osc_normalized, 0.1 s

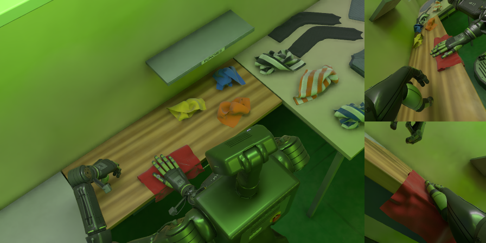R 412 51 753, 56 0 -83, 83 0 56, 29, tips 55 104 75, 26 142 99, 5 153 102, -18 144 98, -40 123 85. L 488 249 893, -1 -1 -100, -34 94 0, 35, tips 15 -22 125, 24 -72 125, 6 -72 125, -10 -41 66, -21 -39 59. Base. Camera -325 439 2433, 46 -31 -83, -62 -79 -5

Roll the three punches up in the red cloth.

[0.002, 0.000, -0.001, 0.000, 0.000, 0.000, 0.40, 0.000, 0.000, 0.000, 0.000, 0.000, 0.000, 0.000, 0.000, 0.000, 0.000, 0.000, 0.000, 0.000, 0.000, 0.000, 0.000, 0.000, 0.000, 0.000, 0.000, 0.000, 0.27, 0.000, 0.000, 0.000, 0.000, 0.000, 0.000, 0.000, 0.000, 0.000, 0.000, 0.000, 0.000, 0.000, 0.000, 0.000, 0.000, 0.000, 0.000]
